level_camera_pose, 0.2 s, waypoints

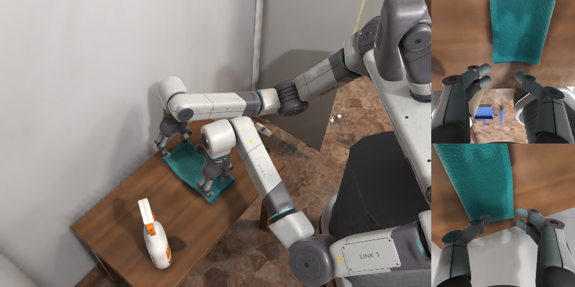R -173 1037 809, -10 99 -7, -80 -12 -58, 43, tips 0 -31 145, 12 29 147, -12 30 147. L -33 1031 655, -5 100 1, 72 2 69, 42, tips 0 30 145, 12 -29 147, -12 -29 147. Camera 1567, -3 78 62, 100 3 0
R457759452490599493420488442043t500500500i500500500m500500500 L492758414495600501572502569042t500500500i500500500m500500500

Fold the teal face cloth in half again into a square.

R468758443488599498402488482043i500501500m500499500 L504754396481598505571510569042
